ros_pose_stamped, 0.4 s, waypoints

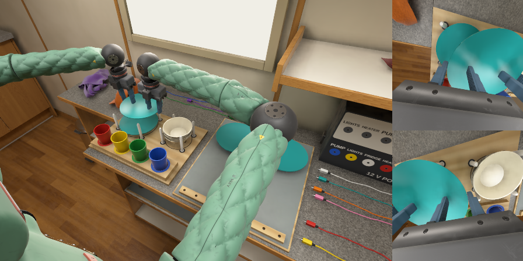R 718 218 160, 0 7 -100, 0 -100 -7, 45. L 716 363 161, 0 -8 -100, 0 -100 8, 46. Base. Camera 137 -334 765, 62 37 -69, 49 -87 -3
right_pose: {position: {x: 0.7179, y: 0.2177, z: 0.1601}, orientation: {x: -0.999, y: -0.001, z: 0.001, w: 0.035}}
right_gripper: {position: 0.0449}
left_pose: {position: {x: 0.7165, y: 0.3632, z: 0.1611}, orientation: {x: 0.999, y: -0.001, z: 0.000, w: 0.041}}
left_gripper: {position: 0.0456}
base: {forward: 0.0000, left: 0.0000, turn_left: 0.000}

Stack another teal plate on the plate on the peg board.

right_pose: {position: {x: 0.7239, y: 0.2727, z: 0.1263}, orientation: {x: -0.999, y: -0.001, z: -0.001, w: 0.043}}
right_gripper: {position: 0.0435}
left_pose: {position: {x: 0.7230, y: 0.4124, z: 0.1268}, orientation: {x: 0.999, y: -0.002, z: 0.000, w: 0.044}}
left_gripper: {position: 0.0442}
base: {forward: 0.0000, left: -0.0001, turn_left: -0.001}
